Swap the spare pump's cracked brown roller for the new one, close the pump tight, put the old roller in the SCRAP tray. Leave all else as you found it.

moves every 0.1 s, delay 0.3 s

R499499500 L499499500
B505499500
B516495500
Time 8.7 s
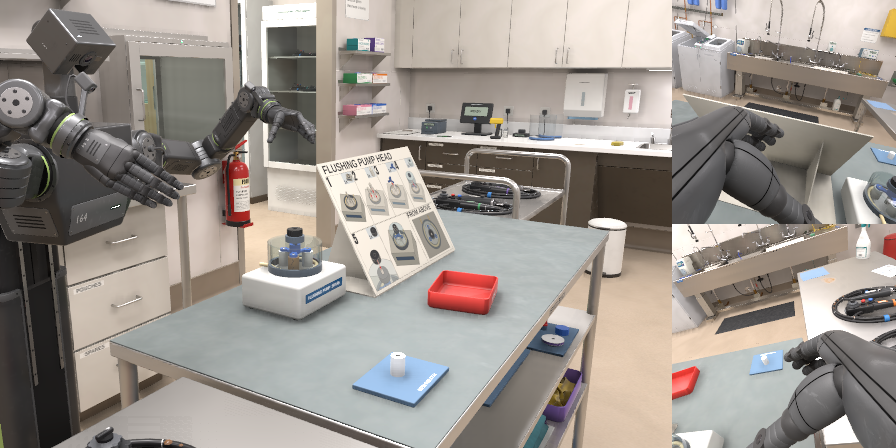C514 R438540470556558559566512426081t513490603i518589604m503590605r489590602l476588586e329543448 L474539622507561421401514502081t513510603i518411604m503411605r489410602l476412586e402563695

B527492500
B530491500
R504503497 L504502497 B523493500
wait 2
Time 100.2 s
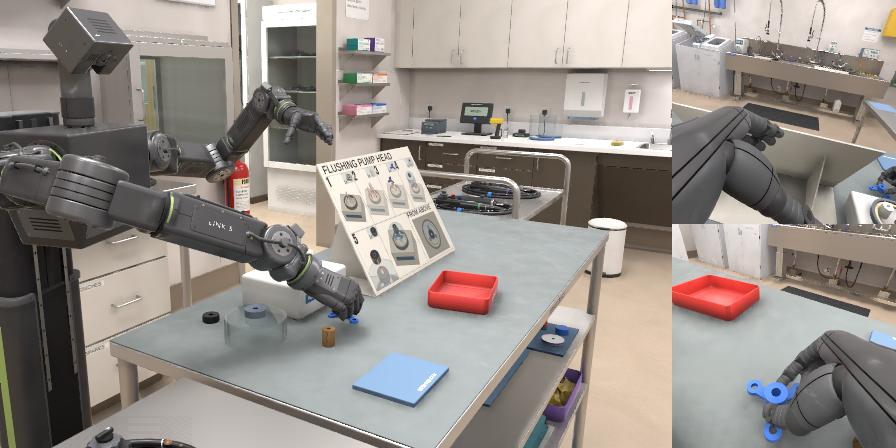C514 R507604510519581555594500467009t513524604i513554605m505537556r492534550l482534546e414544462 L485539616506561421401514502081t513510603i518411604m503411605r489410602l476412586e413564688

R483445517500514500500t500508498i501492498m500501499e495470503
R479452522500514500500t500509498i501491497m500501498r500501498l500500498e497473505
R475459527500513500500t501510498i502490497e499475508
R469466534500513500500t501510497i502489497m500500498r500501498l500501499e503476512
R464473540500514500500i501490497l500501499e507477516
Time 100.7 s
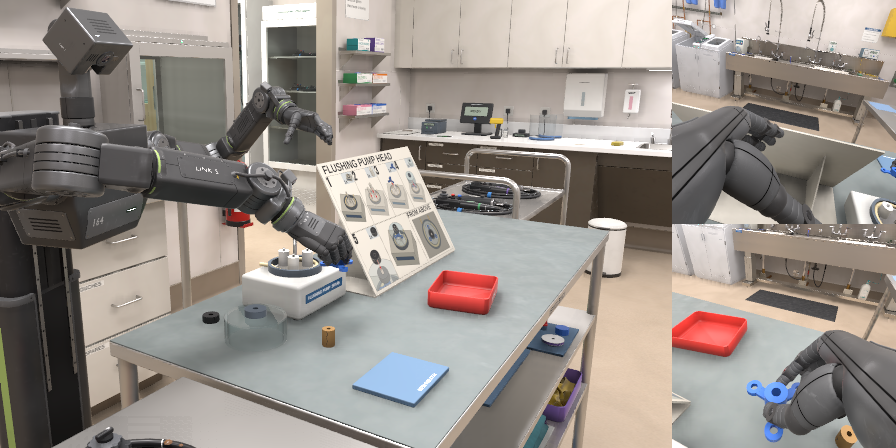C514 R503581515530581550586500449009t513524604i513554605m505537555r491535549l482534545e409533460 L484539616506561421401514502081t513510603i518411604m503411605r489410602l476412586e413564688

R461480542500514500500e511478521
R461488542500513501500e513477526
R467497536500511501500e513476529
R475508528500509501500e513479530
R483513517500507501500e510484524
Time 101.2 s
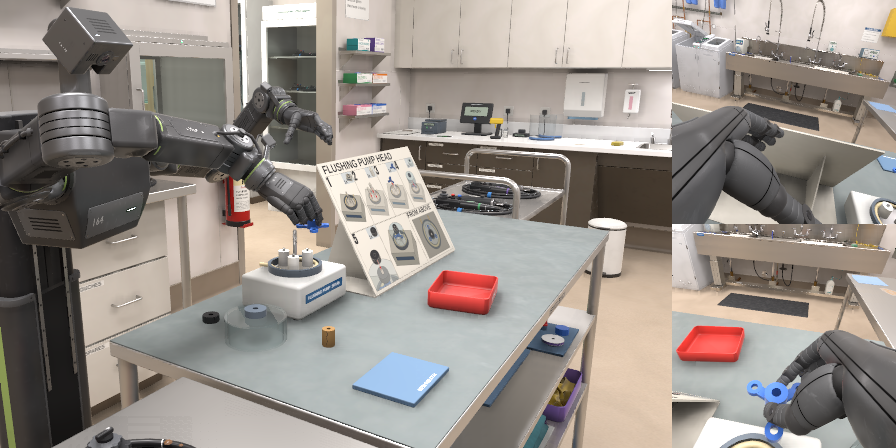C514 R489568529540581543573499432008t512524604i513554605m505538553r491536547l481535543e410522465 L484539616506561421401514502081t513510603i518411604m503411605r489410602l476412586e413564688

Rt501507498i501493498
R495504502t501503499i501496499m500500501r500500501l501499501
Rm500500502
Rr500499502l501499502
Rt500505499i500496499m500500502
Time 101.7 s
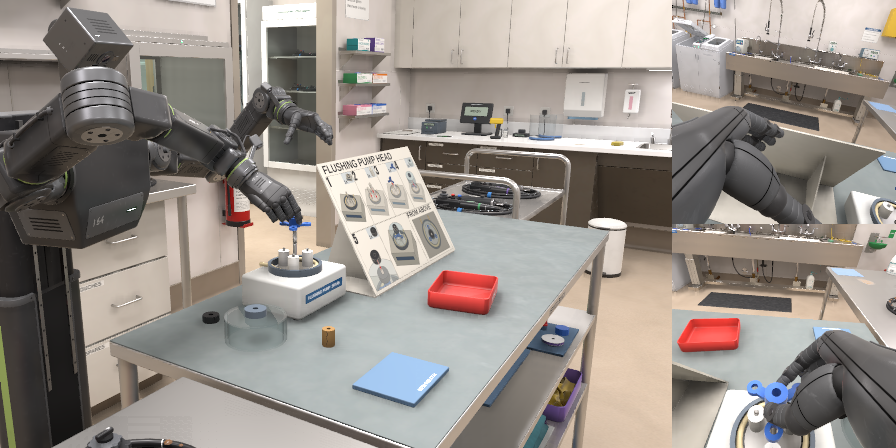C514 R481571539544581538565500424009t512524604i513554605m505538553r491536547l482535543e414514475 L484539616506561421401514502081t513510603i518411604m503411605r489410602l476412586e413564688

hold
R500500499
R500502499
R500503499
R499504499
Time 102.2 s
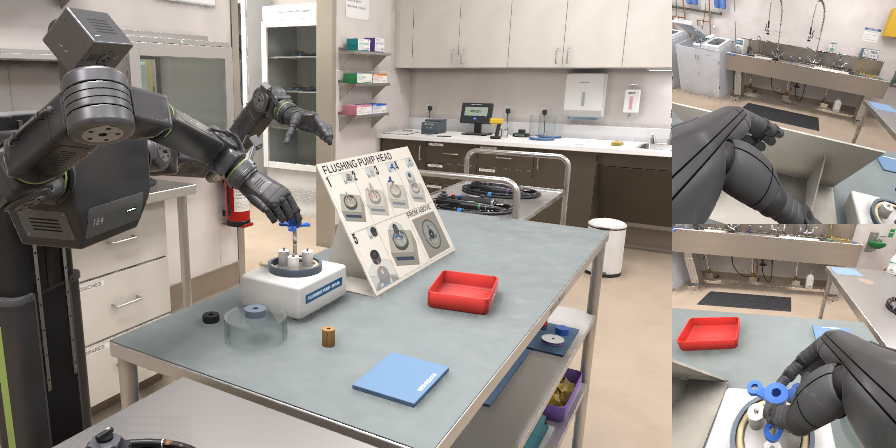C514 R481571539544581538565500424009t513524604i513554605m505537555r492535549l482534545e414514475 L484539616506561421401514502081t513510603i518411604m503411605r489410602l476412586e413564688

R499505499
R498505499
R498504499
hold
hold
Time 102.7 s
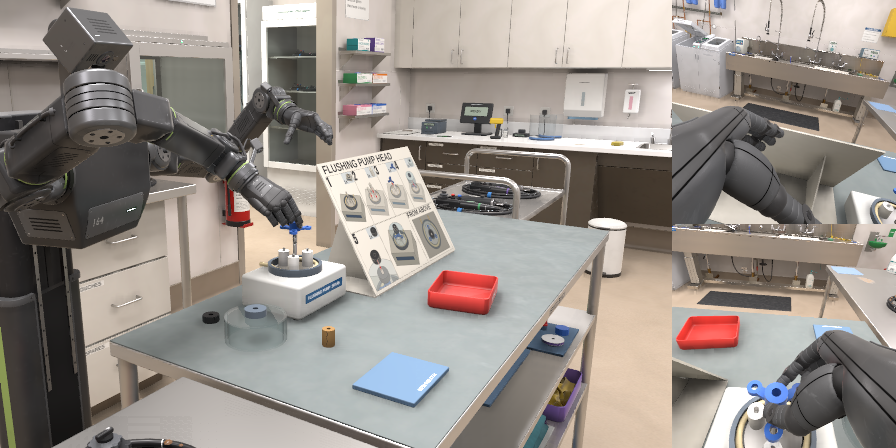C514 R482573539544581538565500424009t513524604i513554605m505537555r492535549l482534545e415515475 L484539616506561421401514502081t513510603i518411604m503411605r489410602l476412586e413564688

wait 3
R499499499
hold
hold
R499506499
R499513499
R499519499
R499521499
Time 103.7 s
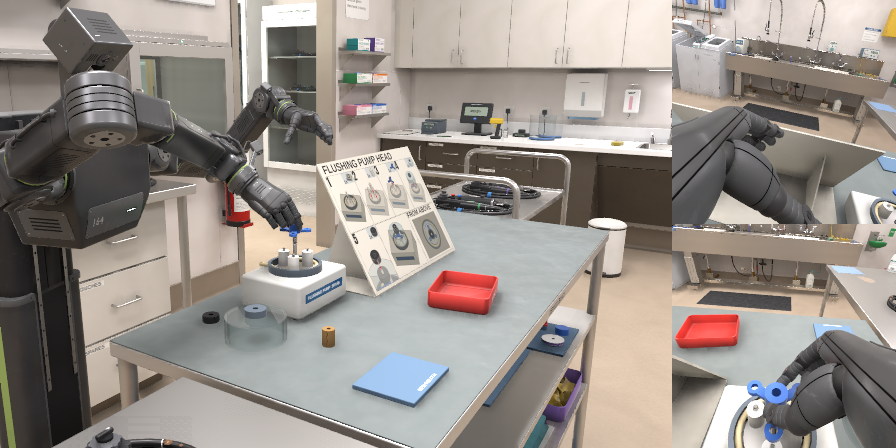C514 R482573539544581538565500424009t513524604i513554605m505537555r492535549l482534545e415516475 L484539616506561421401514502081t513510603i518411604m503411605r489410602l476412586e413564688

R498520499e506509503
R498516499t500503499i501497499m500500501
R498510499t500501500i500499500
R499505499t500499500i500501500m500500499
R499502499t500499500i500501500m500500499
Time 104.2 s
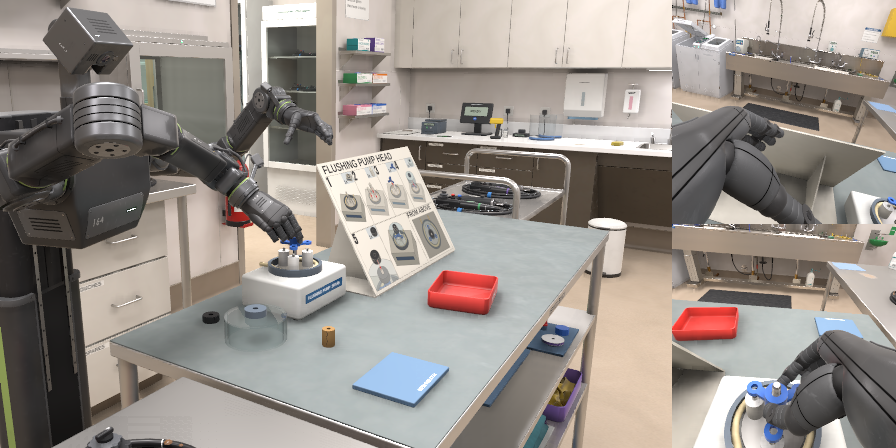C514 R482581538544581538565500424009t513524604i513554605m505537555r492535549l482534545e418520475 L484539616506561421401514502081t513510603i518411604m503411605r489410602l476412586e413564688

Rt500498500i500502500
Rt500498500i500503500
Rt500494500i499506500m500500502r500500501l500500501
Rt500494500i499507500m500501503l500500502
Ri500506500m500500505r500500502l500500503
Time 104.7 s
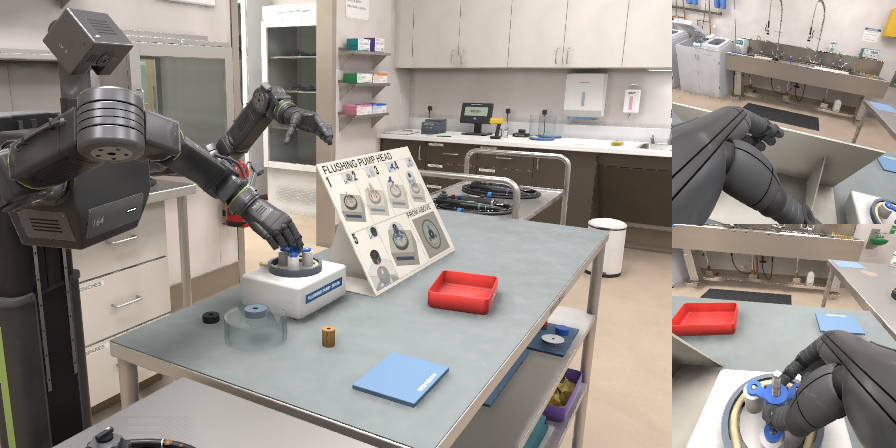C514 R482584538544581538565500424012t512522604i513556605m505537555r492535549l482534545e418521476 L484539616507561421401514502081t513510603i518411604m503411605r489410602l476412586e413564688

Rt500497500m500500505
R498498499t500498500m500499504r500500502
R494491496t500493500i500506500l500500501
R490484492t500493500i500506500r500500502l500500501
R486481486m500500501
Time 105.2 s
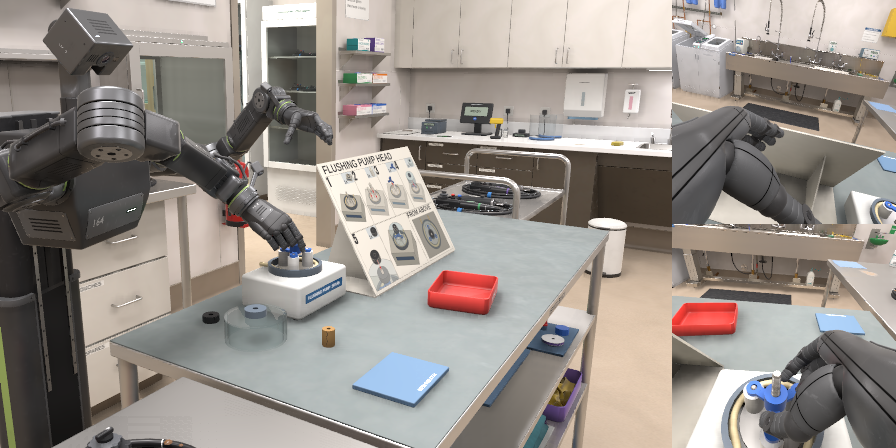C514 R482584538544581538565500424022t512516604i512564605m505537560r492535551l482534547e418521476 L484539616506561421401514502081t513510603i518411604m503411605r489410602l476412586e413564688

R484482480499499500500r500500502
R483489472499498500500i500501500l500499501e475494475
R483498463500498500500e470502468
R481507452500497500500r500499501e461509460
R479512445500496500500e453517455
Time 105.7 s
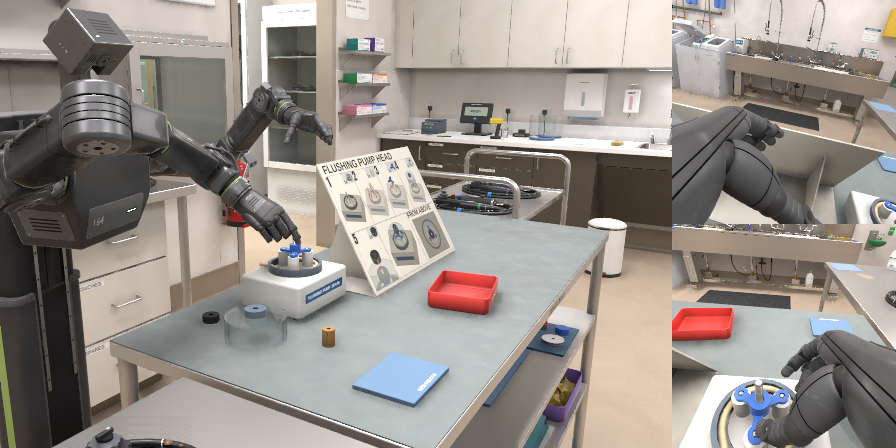C514 R477578533544581538566500425032t512508604i513570605m505537562r492535554l482534549e411518469 L484539616506561421401514502081t513510603i518411604m503411605r489410602l476412586e413564688

R478516440500496500500l501500501e446528453
R478518438500496500500e441536456
R479520440500497500500e440540462
R481519444500497500500e441541470
R483517451500497500500
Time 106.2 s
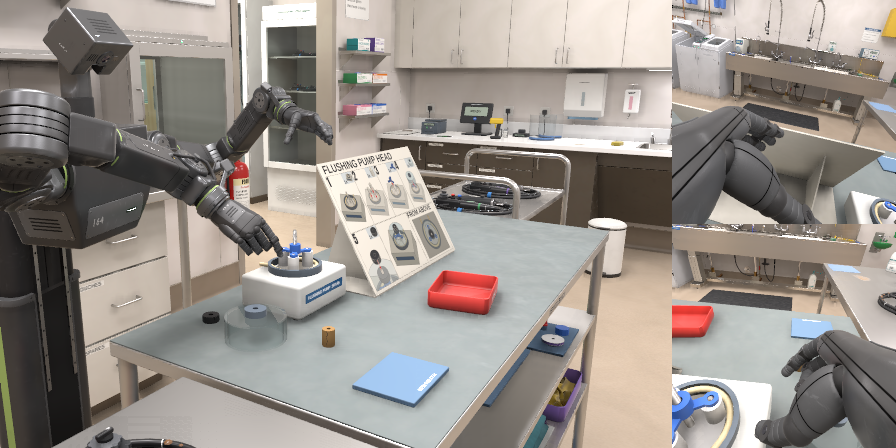C514 R470580515542581540569499428033t512508604i513570605m505537562r492534555l482533550e396523454 L484539616506561421401514502081t513510603i518411604m503411605r489410602l476412586e413564688

R486514460
R491509475
hold
hold
hold
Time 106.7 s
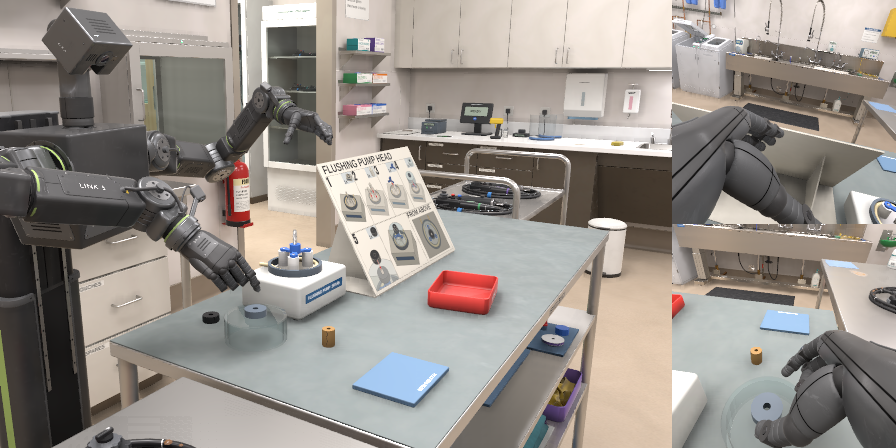C514 R463589491540581542573500431033t512508604i513570605m505537562r492534555l482533550e370539441 L484539616506561421401514502081t513510603i518411604m503411605r489410602l476412586e413564688

R499499500
hold
R501503502
R505511506500499500500
R509518510
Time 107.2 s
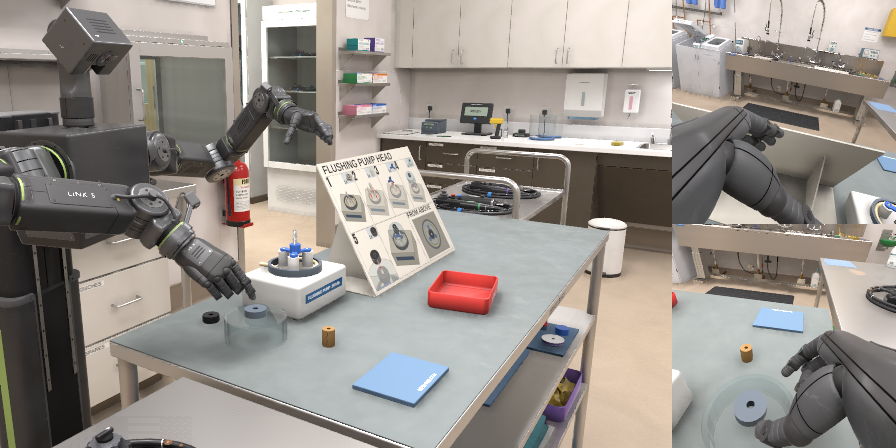C514 R462589489540581542573500431033t512508604i513570605m505537562r492534555l482533550e369540440 L484539616506561421401514502081t513510603i518411604m503411605r489410602l476412586e413564688

R511522512
R510521511
R507517509
R504512506t501506500i500494500
R502507504t501512500i500489500e510499503
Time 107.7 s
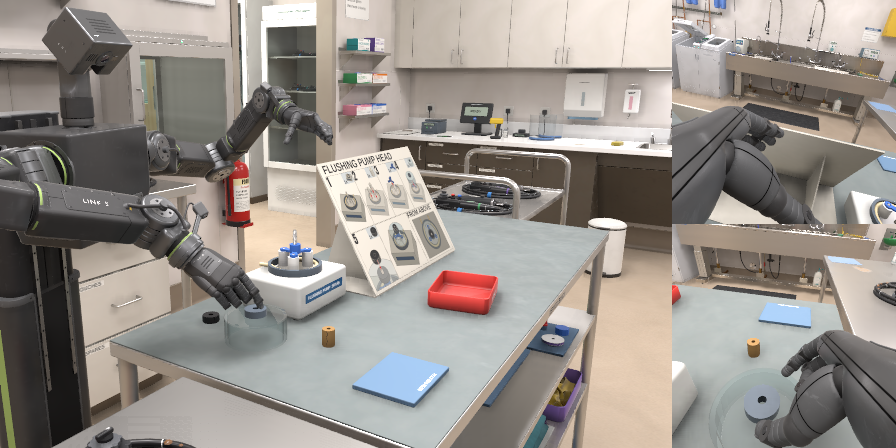C514 R466595492540581542573500432033t512508604i513570605m505537562r492534555l482533550e375540441 L484539616507561421401514502081t513510603i518411604m503411605r489410602l476412586e413564688

Rt500509500i500491500
Rt500505500m500500499l500500499
Rt500510498i501491498m500500497r500500498l500500498
Rt501516496i502484496
Rt501516496i502484496m500500497r500500498l501500498
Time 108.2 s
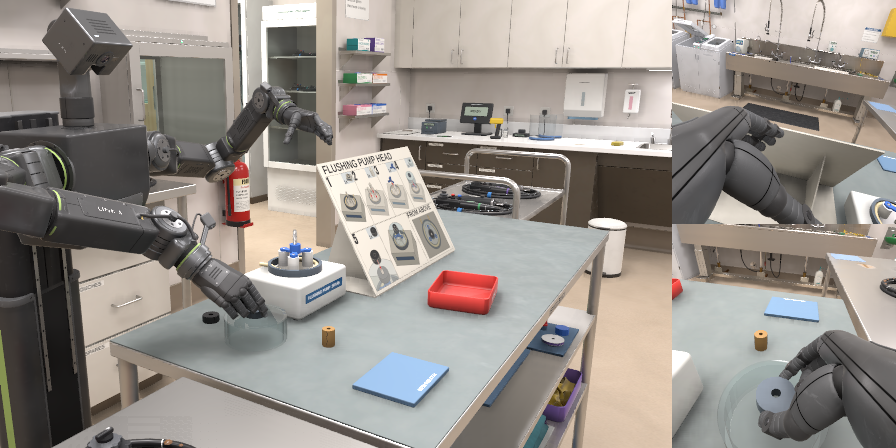C514 R467600494540581542573500432021t513516604i512563605m505537562r492534555l482533550e380541443 L484539616507561421401514502081t513510603i518411604m503411605r489410602l476412586e413564688

Rt501517496i502482496m500500497r500500498l501500498
R499498500r500500498
R499489500m500500497r500500498l500500498
R499478501r500500498l500500498
R500464504
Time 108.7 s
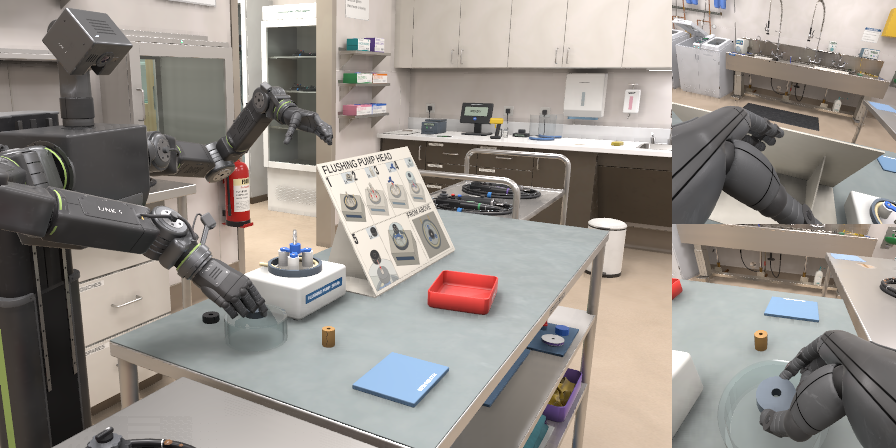C514 R468600494540581542573500432019t513517604i513562605m505537558r492534552l483533547e381541443 L484539616507561421401514502081t513510603i518411604m503411605r489410602l476412586e413564688

R501454508500499500500t502518496m500500498r500500498l500500498
R503446512500498500500e501474505
R505442516e504469507
R506444521500498500500m500501498r500501498l500501499
R507450525500498500500
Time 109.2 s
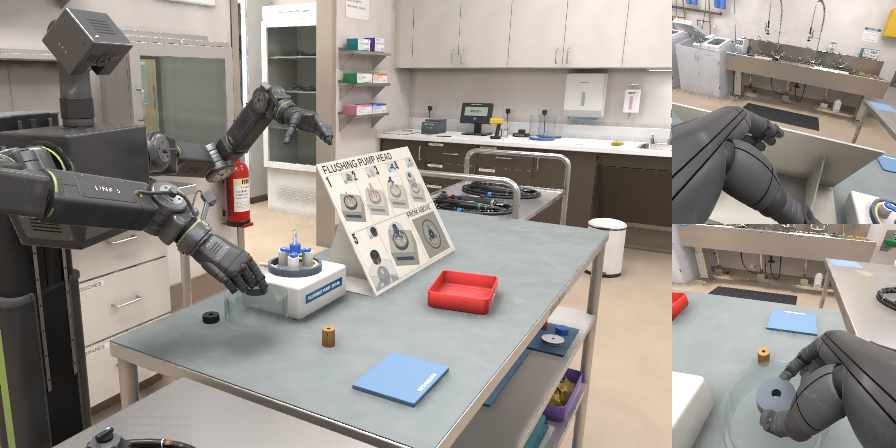C514 R468588496540581542573500432019t512517604i512561605m505537555r492534550l482533545e379537443 L484539616507561421401514502081t513510603i518411604m503411605r489410602l476412586e413564688

R509457532500498500500
R511463538500498500500
R514470546500498500500e535470527
R516476553500498500500t502517496r499501499l500501499e540471533
R517482557500498500500e542474538
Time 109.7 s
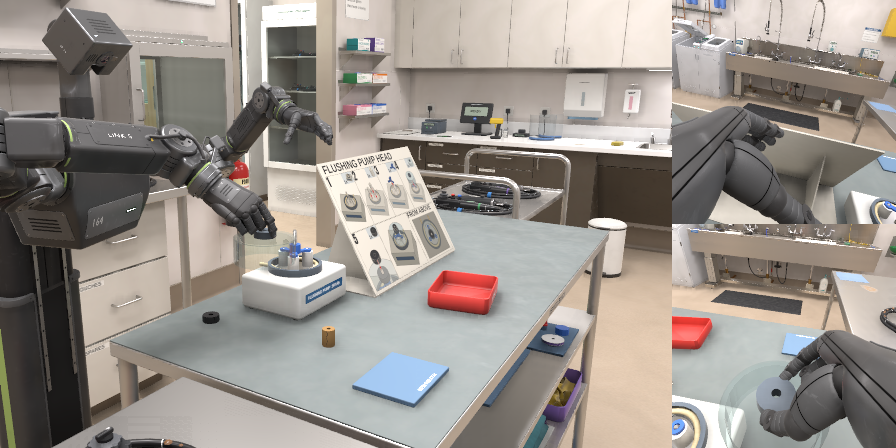C514 R471566506538582543575500434019t512518604i512561605m505538552r492535548l482534543e384525447 L484539616507561421401514502081t513510603i518411604m503411605r489410602l476412586e413564688

R517487558501498499500e542480540
R515495552501498499500e537487537
R512504542
R507517526
R503528513
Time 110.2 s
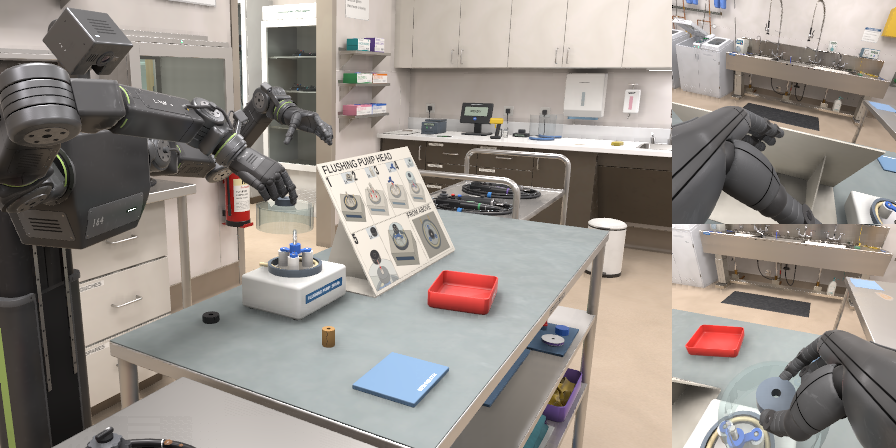C514 R479558529537582544577500436019t513517604i512561605m505538552r491535547l482535542e400513461 L484539616507561421401514502081t513510603i518411604m503411605r489410602l476412586e413564688

R500535503
R499535500e511515501
R498524499500499500500
R498512500
hold
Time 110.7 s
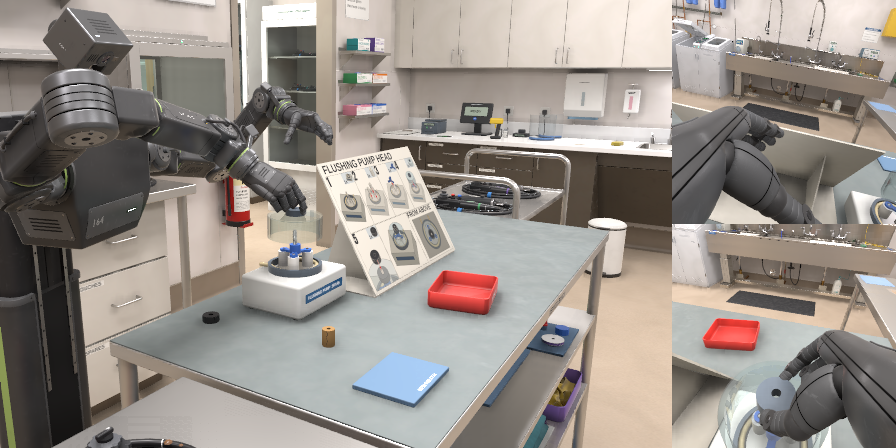C514 R482567539537581545578500437019t513517604i512561605m505538552r491535547l482535542e410515469 L484539616507561421401514502081t513510603i518411604m503411605r489410602l476412586e413564688

hold
hold
hold
R499500498
hold
R499502498
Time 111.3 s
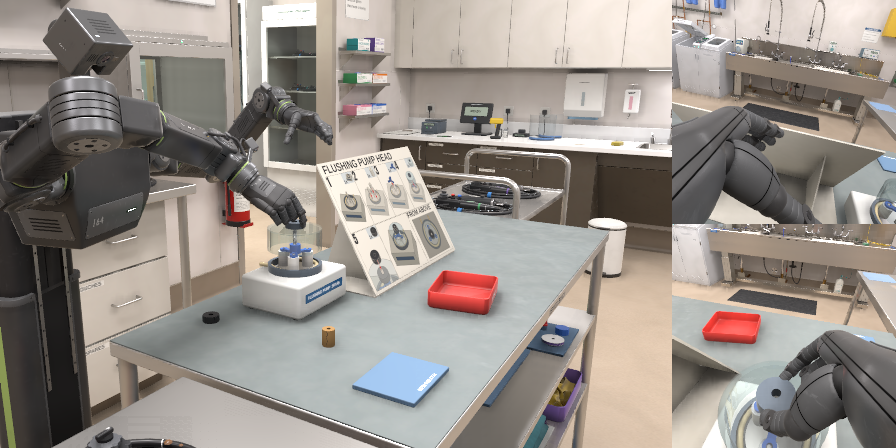C514 R482572539536582545578500438019t513517604i512561605m505538552r491535547l482535542e412517470 L484539616506561421401514502081t513510603i518411604m503411605r489410602l476412586e413564688

R499504498
R498505498
R498505499
hold
hold
hold
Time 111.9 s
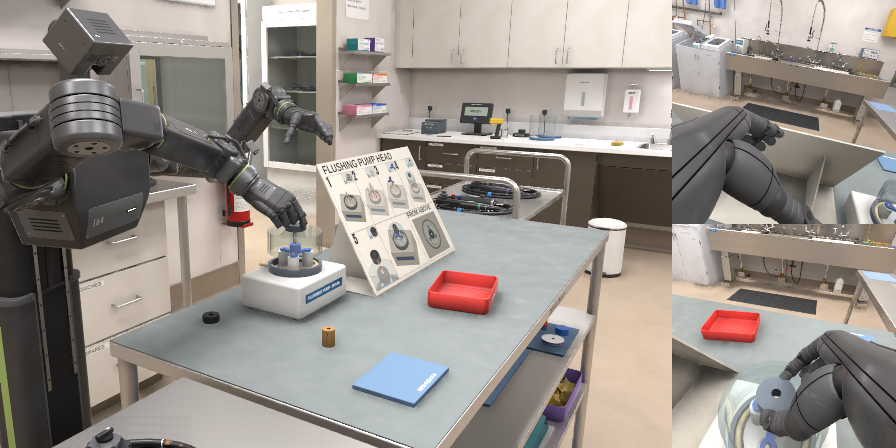C514 R482573538536582545578500437019t513517604i512561605m505538552r491535547l482535542e412518469 L484539616506561421401514502081t513510603i518411604m503411605r489410602l476412586e413564688

hold
R499504499
R499508499
R499511499
R499510499t501513497i502487497
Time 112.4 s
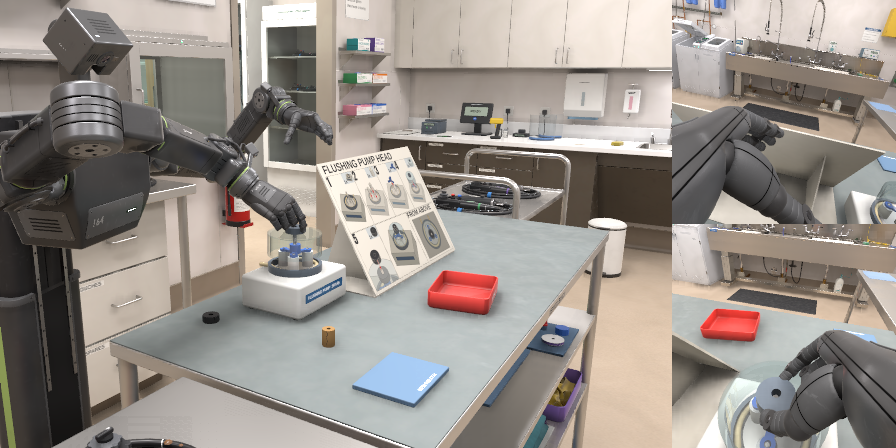C514 R482574538536582545578500437019t513517604i512561605m505538552r491535547l482535542e412519469 L484539616506561421401514502081t513510603i518411604m503411605r489410602l476412586e413564688

R498507499t500504499i500495499
Rt500499500i500501500
Rt500499500i500501500
Rt500499500i500502500
Rt500498500i500502500
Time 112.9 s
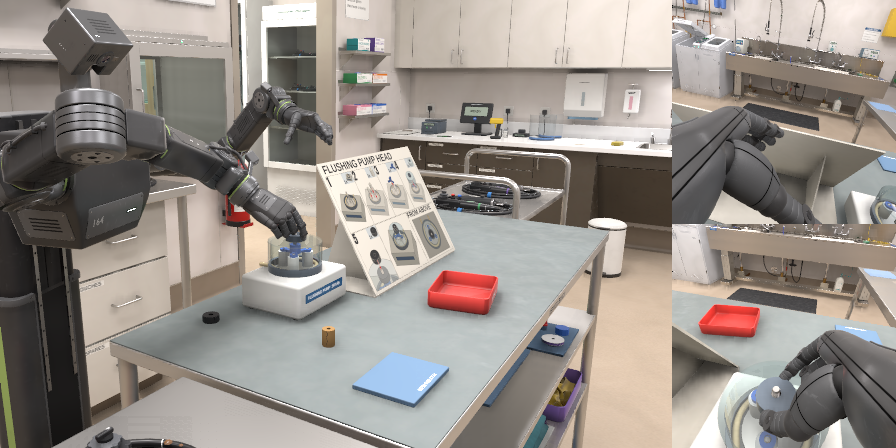C514 R482578538536582545578500437021t513517604i512562605m505538552r491535547l482535542e414521469 L484539616506561421401514502081t513510603i518411604m503411605r489410602l476412586e413564688

Rt500494500i500506500m500500502r500500501l500500501
Rt500492500i500507500m500499505r500498503
Rr500499505l500499503
Rm500500505r500499503l501498505
R497495498m500500505r500500502
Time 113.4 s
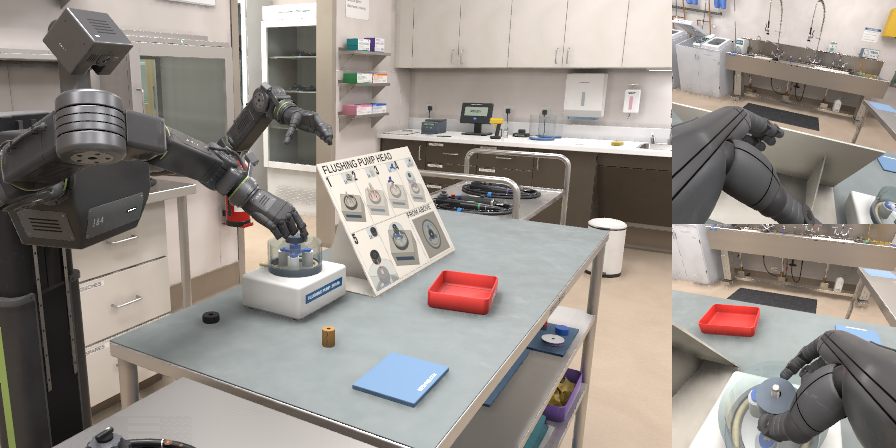C514 R481578538536582545578500437028t512512604i512567605m505538553r491535547l481535543e414522469 L484539616506561421401514502081t513510603i518411604m503411605r489410602l476412586e413564688

R494487494r500501503l500500502
R492476491m500500503l500500501e486486493
R491467490l500500501
R493468492m500500501r500500502
R495479495l500500501
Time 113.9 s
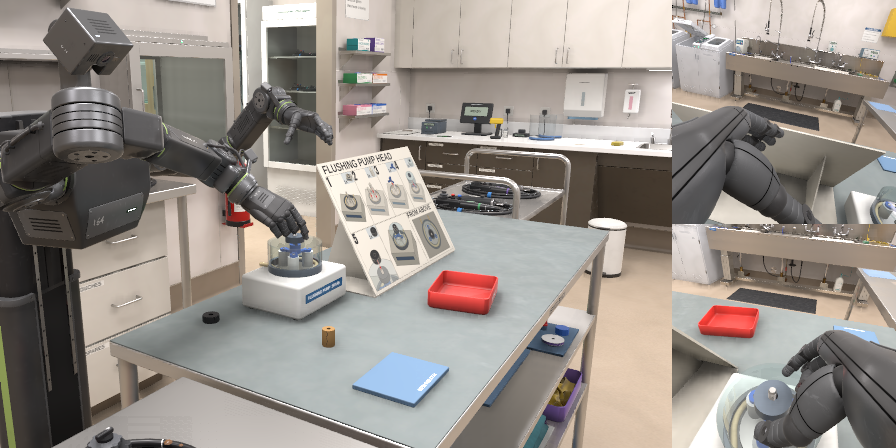C514 R480575537536582545578500437034t512507604i512571605m505537561r491535553l482534548e411520468 L485539616506561421401514502081t513510603i518411604m503411605r489410602l476412586e413564688

hold
Rr500499501
Rl501500501
hold
Ri501501500
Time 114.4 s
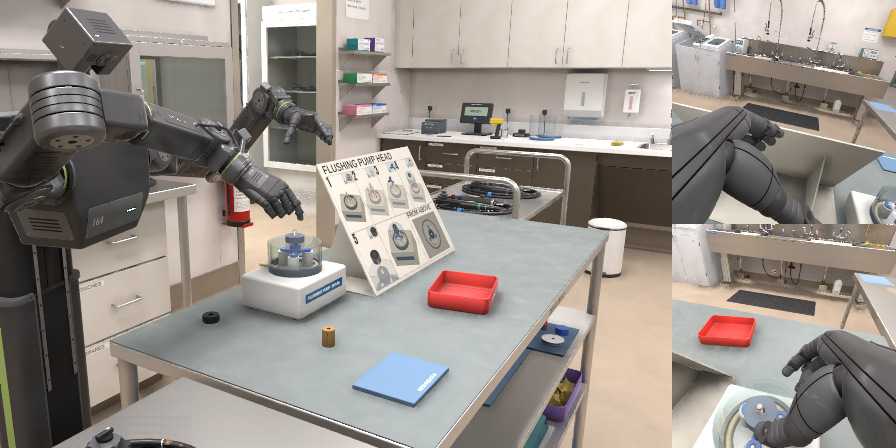C514 R479567535536582545578500437034t512507604i512571605m505537562r491535555l482533549e407516466 L484539616506561421401514502081t513510603i518411604m503411605r489410602l476412586e413564688

Rt500498501i501503501m500500504
Rt500493501i503509501m499504519
Rt500487500i505514500m499521536
Rt501486498i506514498m500541536
Rt501489498i505509498m501544524
Rm501532507
Rm501518501
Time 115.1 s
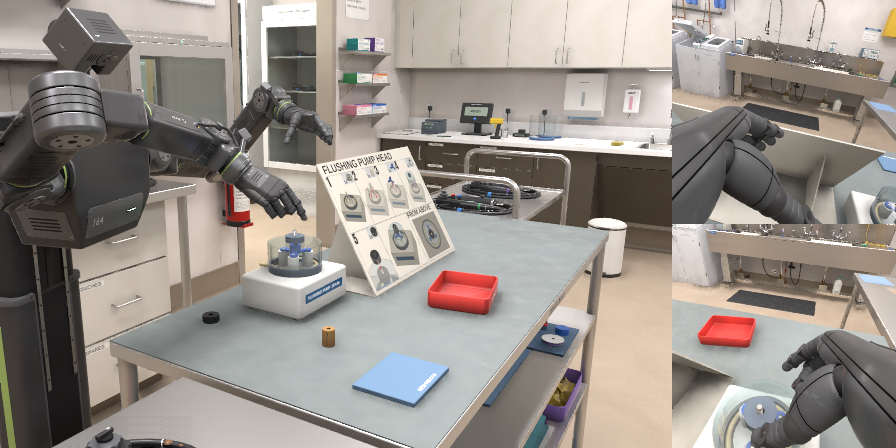C514 R479567535536582545578500437055t512497605i516583606m504546591r491534556l482533550e407516466 L484539616506561421401514502081t513510603i518411604m503411605r489410602l476412586e413564688

hold
Rm500504500
R498500499t500508502i500497501m500497500
R492502495497494500500t500514502i500492501m500491500
R485504491494488500500t499516501i500489501m500489500
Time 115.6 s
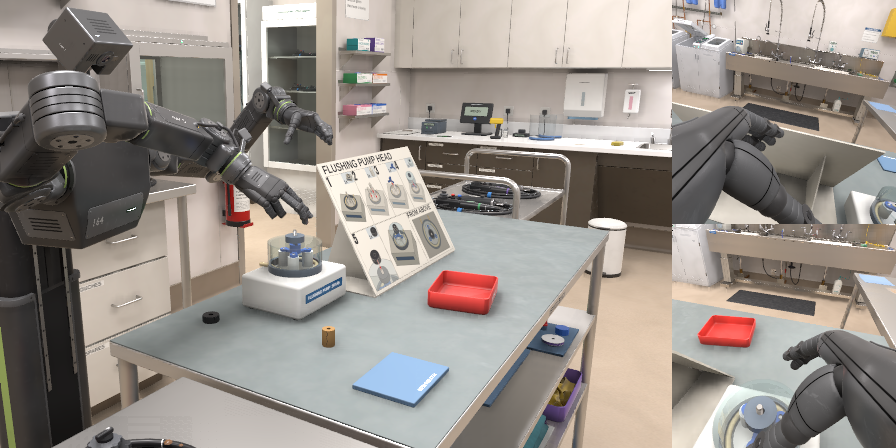C514 R479567535536582545578500437081t513489603i520589604m505589606r491534556l482533550e407516466 L484539616506561421401514502081t513510603i518411604m503411605r489410602l476412586e413564688

R479506487491482499500t499512500i500488500m500489500
R476507485491480499500t500509500i500489500m500489500e475504479
R475509484490479500500t500506500i500489500m500488500
R476509485490479500500i500494500m500492500
R476510486490478500500t500509499i500499500m500500499r500500499
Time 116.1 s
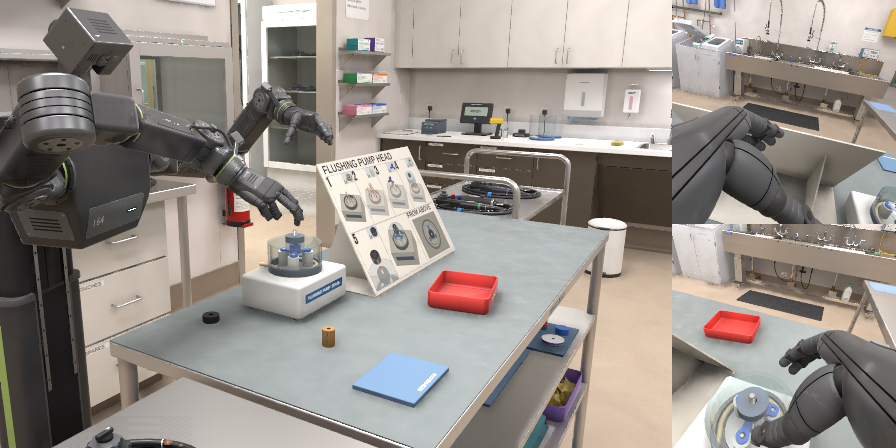C514 R475568533531584544585497447060t513505605i520578606m505578606r491534556l482533550e403517462 L484539616506561421401514502081t513510603i518411604m503411605r489410602l476412586e413564688

R476511486490478500500t500501500i500498500m500498500
R476512486490479500500i500499500m500498500
R476513486490479500500t500505499i500494499m500493499r500500499l500500499e476505487
R477514486490479500500t500502500i500498500m500498500r500500501l500499500
R478515487490478500500t500504500i500498500m500498500r500500501e479509488
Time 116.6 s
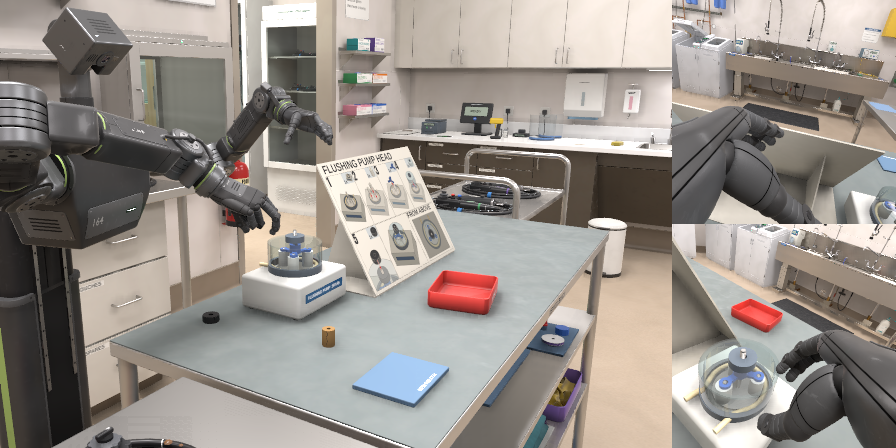C514 R465573526519590539597490477042t513514604i520569606m505569605r491534555l482533550e392519453 L484539616506561421401514502081t513510603i518411604m503411605r489410602l476412586e413564688

R479516488489479500500t500498500e482514488
R479517488489479500500e484520488
R480519489489478500500e485521488
R481521490490478500500
R483522491490478499500e490516493
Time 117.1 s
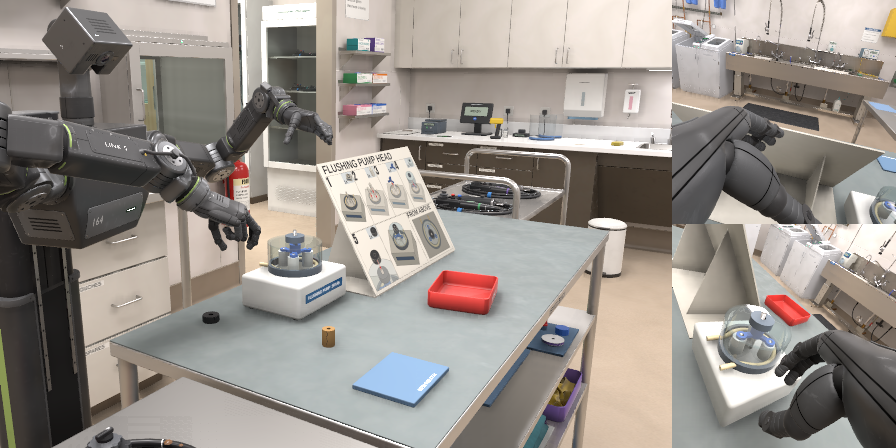C514 R455579520508595529599488510036t513516604i520565605m505564605r492534556l482532550e382523447 L484539616506561421401514502081t513510603i518411604m503411605r489410602l476412586e413564688

R485524492490479499500e494514495
R487526494490479500500e500512497
R489527495489479500500e504512498
R492528497489478500500e510514500
R494527498490480500500e512512501
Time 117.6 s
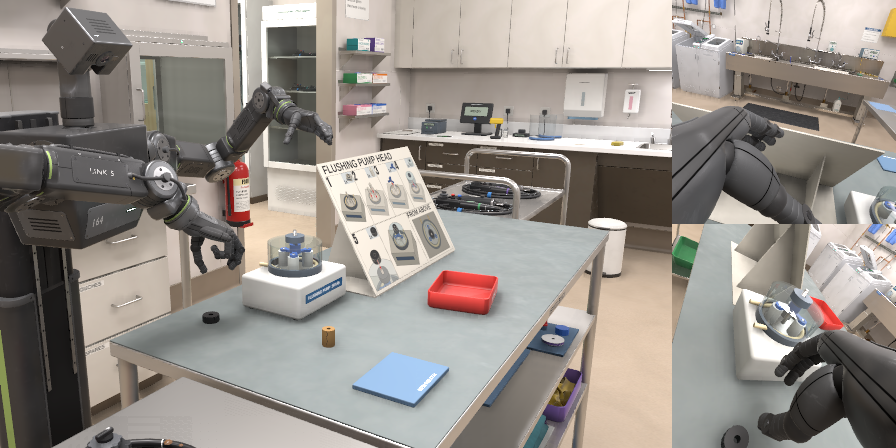C514 R448588516502599516590491542037t513514604i520564605m505564605r492534556l482532550e377531443 L484539616506561421401514502081t513510603i518411604m503411605r489410602l476412586e413564688

R496519499493486500500e510506502
hold
R498503500499497500500
hold
hold
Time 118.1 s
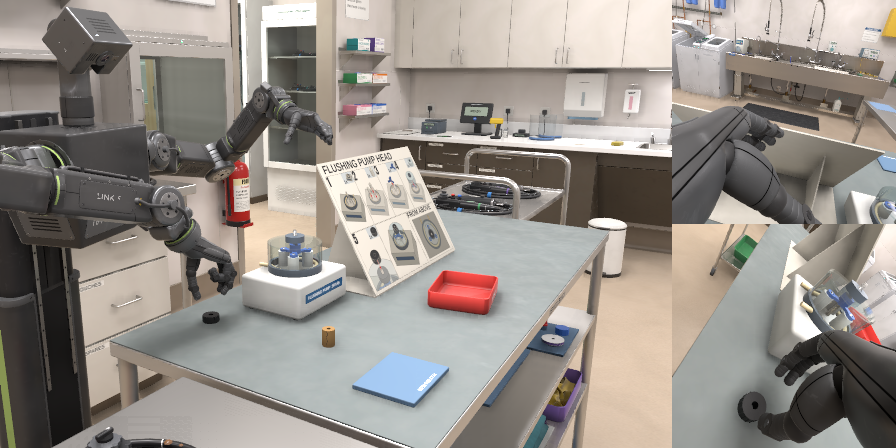C514 R445600514500600501574499567037t513514604i520564605m505564605r492534556l482532550e380536443 L484539616506561421401514502081t513510603i518411604m503411605r489410602l476412586e413564688

hold
R500511500
R500522501
R500527501500500499500
R499524500t500503500i500497500m500497500
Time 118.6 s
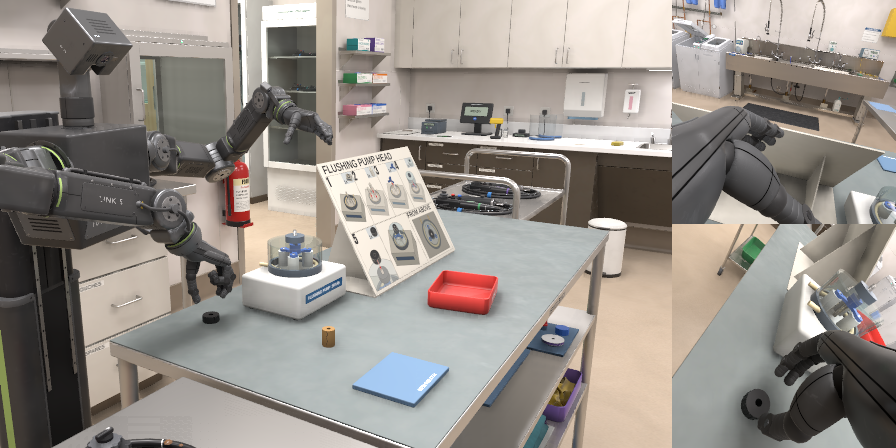C514 R444601514500600500573500569037t513514604i520564605m505564605r492534556l482532550e381536443 L484539616507561421401514502081t513510603i518411604m503411605r489410602l476412586e413564688

R498516500t500508500i500492500m500492500
R498508500t500502500i500499500m500499500
Rt500507499i500497499m500497499r500500499l500501499
Rt500502500i500496500m500496500l500501500
Rt500503500m500496500
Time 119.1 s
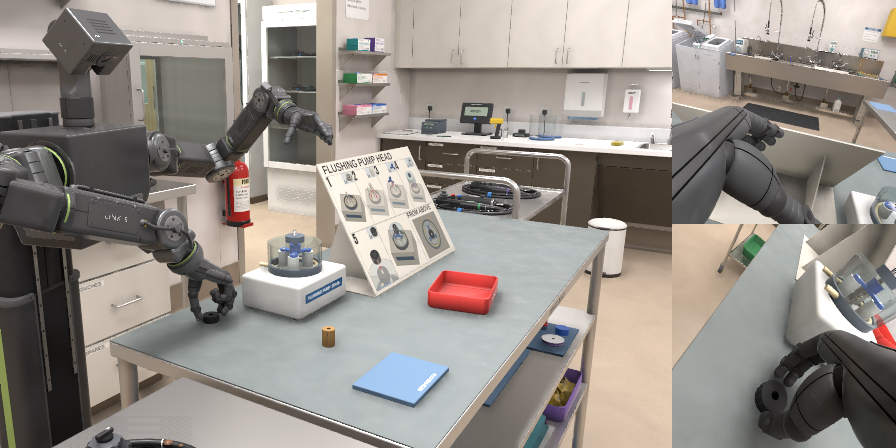C514 R445610514500600500573499569028t513518604i520560605m505559605r492534556l482532550e383540444 L484539616506561421401514502081t513510603i518411604m503411605r489410602l476412586e413564688

Rt500499500i500501500m500501500
Rt501507499i500500499m500499499
Rt501514497i499496499m500496498r500500498l500500498
R499495500t502517495i499492498m500492497l501500498
R499486500500498500500t501515496r500500497e496499499
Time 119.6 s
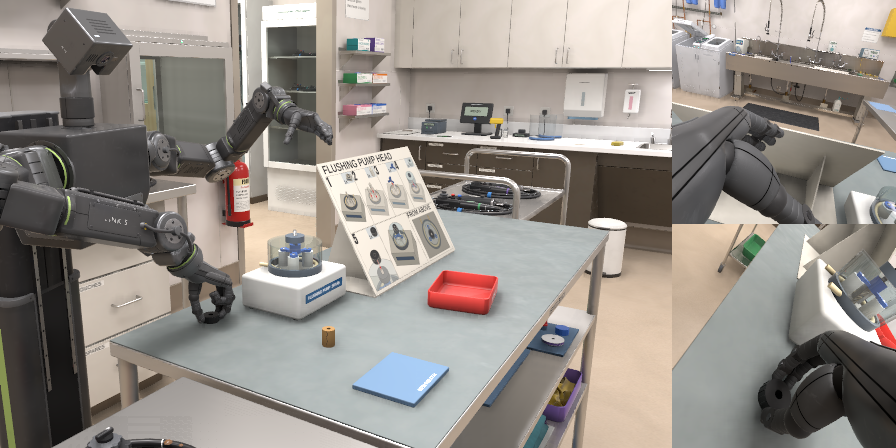C514 R445611514501600500573499569026t512519604i520558606m505558605r492534555l482533550e383540444 L484539616506561421401514502081t513510603i518411604m503411605r489410602l476412586e413564688

R501475501500494500500t501515496i499490498m500490497l501500498
R504466503500488500500r500500498
R508459505500484500500r500500498l500500498
R512454508500480500500m499492498r500500498l500500498
R517454512500478500500
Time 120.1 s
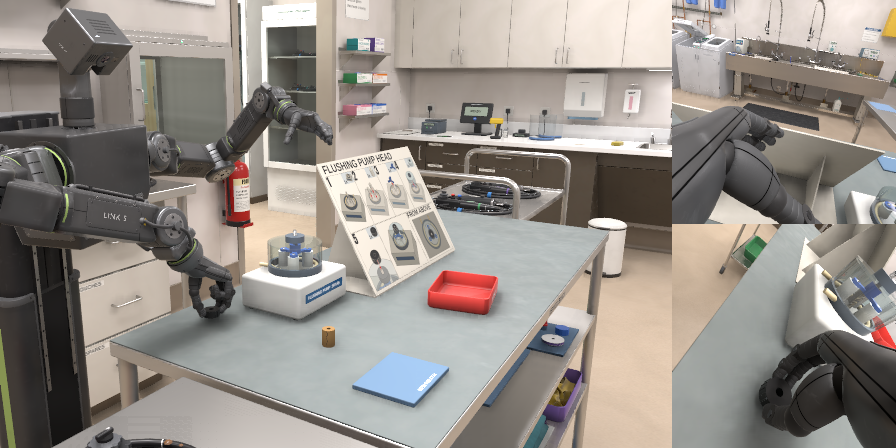C514 R445605514500600500570500572023t513522604i520558605m506557605r492534552l482533547e382539443 L484539616507561421401514502081t513510603i518411604m503411605r489410602l476412586e413564688

R521456515500478500500t501517495i499492498r500500498l500500498
R526460519500477500500
R530464521500477500500
R533468524501477500500e544493526
R535471525501478500500m500492497r500501499l500501499e546493531
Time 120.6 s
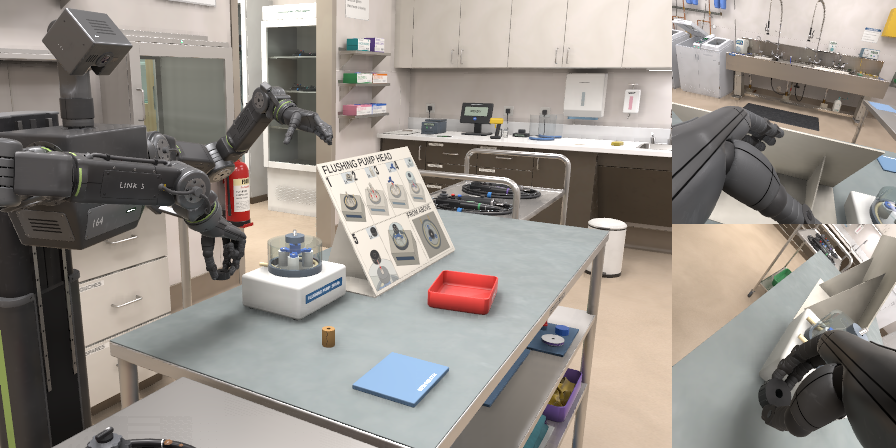C514 R451589518500600500549500587022t513522604i520557605m505557605r492533550l482533545e388533446 L484539616507561421401514502081t513510603i518411604m503411605r489410602l476412586e413564688

R536475526501478500500e547496536
R537477526500478499500e546498540
R537480526500478499500e545498545
R537483526500479499500e542498549
R531492523501482499500r500501499l500501500e536502545
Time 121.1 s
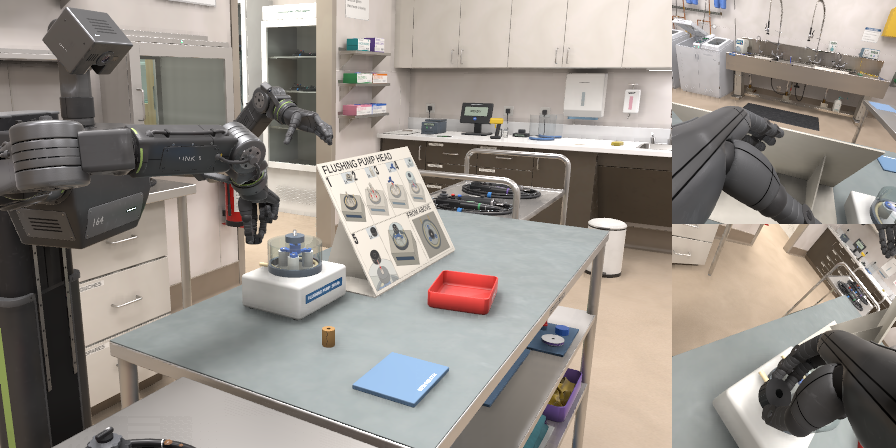C514 R465575528500600500517500599022t513522604i520557605m505557605r492534548l482534543e406530458 L484539616507561421401514502081t513510603i518411604m503411605r489410602l476412586e413564688

R523503517501486499500
R514508510500490499500
R506507504
hold
hold
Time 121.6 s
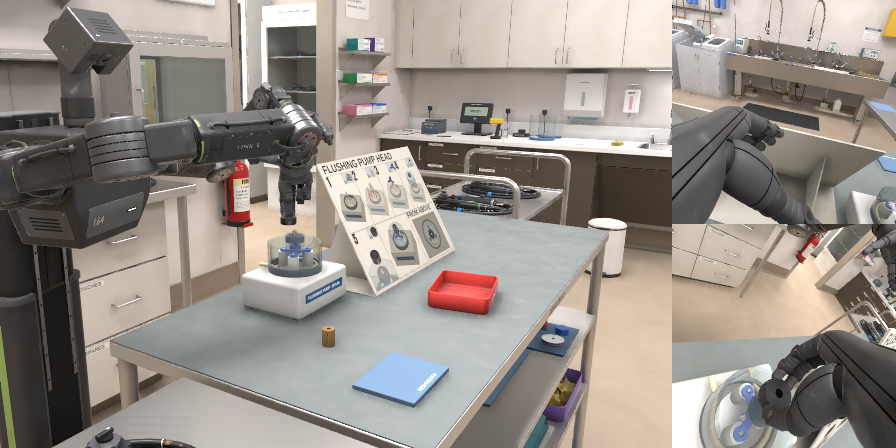C514 R480570538500600501488499599022t513522604i520557605m505557605r492535547l481535543e423530477 L485539616507561421401514502081t513510603i518411604m503411605r489410602l476412586e413564688

hold
hold
R500500498501500500500
R500501497
R500503497
R499505498
